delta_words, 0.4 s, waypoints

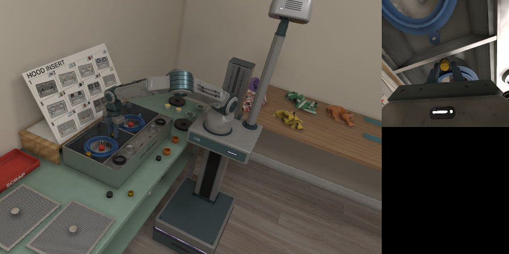R -250 899 1180, 0 100 -1, 78 0 -62, 30. Base. Camera 1834, 9 56 83, 99 -16 0

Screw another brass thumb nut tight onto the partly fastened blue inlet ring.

R up 5 away 1 ccw 48 B500500500
